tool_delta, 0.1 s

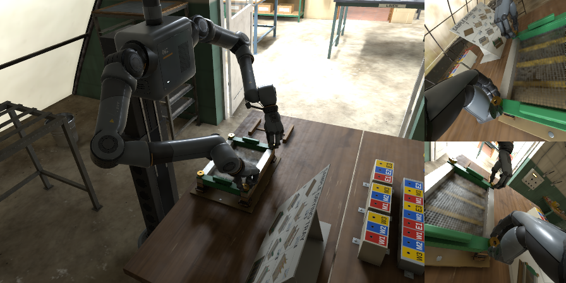R 72 794 850, 0 100 0, 77 0 64, 18, tips 16 30 123, 25 65 124, 6 64 124, -13 41 58. L 207 793 1109, 0 100 1, -23 -1 97, 18, tips 16 -29 123, 25 -64 124, 6 -64 124, -13 -42 57. Base. Camera 893, -4 57 82, 100 6 0

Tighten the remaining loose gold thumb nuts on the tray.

R500501500500499539486t505530487i499484495m500487494r500500500 L499501500500501537485t504471489i499514495m500514493r500500500 B500500500
